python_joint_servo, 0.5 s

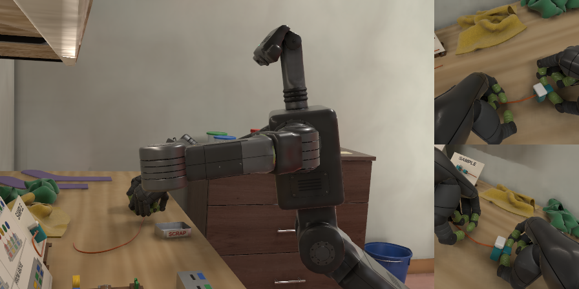R joints 69 45 -74 120 -141 43 -122, 486 -12 12, 8 46 -89, 83 45 31, 4, tips 18 33 106, 18 59 108, 7 45 64, -10 42 58, -22 41 52. L joints 93 35 -92 129 48 -91 130, 442 57 15, 4 -37 -93, -88 -46 14, 7, tips 18 -31 107, 18 -63 108, 6 -43 74, -10 -41 66, -21 -39 60. Torso joints 177. Camera 136 1399 390, 9 -99 -12, -99 -10 5
right.servo_j([1.211, 0.779, -1.283, 2.095, -2.453, 0.749, -2.123])
right.gripper.move(0.004)
right.move_thumb(0.018, 0.033, 0.106)
right.move_index(0.018, 0.059, 0.108)
right.move_middle(0.007, 0.045, 0.064)
right.move_ring(-0.010, 0.042, 0.058)
right.move_little(-0.022, 0.041, 0.052)
left.servo_j([1.630, 0.618, -1.603, 2.260, 0.837, -1.581, 2.266])
left.gripper.move(0.007)
left.move_thumb(0.018, -0.031, 0.107)
left.move_index(0.018, -0.063, 0.108)
left.move_middle(0.006, -0.043, 0.074)
left.move_ring(-0.010, -0.041, 0.066)
left.move_little(-0.021, -0.039, 0.060)
torso.move(0.177)

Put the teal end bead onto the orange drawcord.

right.servo_j([1.212, 0.779, -1.282, 2.096, -2.452, 0.749, -2.122])
right.gripper.move(0.000)
right.move_thumb(0.018, 0.034, 0.105)
right.move_index(0.019, 0.054, 0.107)
right.move_middle(0.007, 0.045, 0.065)
right.move_ring(-0.010, 0.042, 0.057)
right.move_little(-0.021, 0.041, 0.053)
left.servo_j([1.662, 0.551, -1.631, 2.257, 0.859, -1.727, 2.283])
left.move_middle(0.006, -0.044, 0.075)
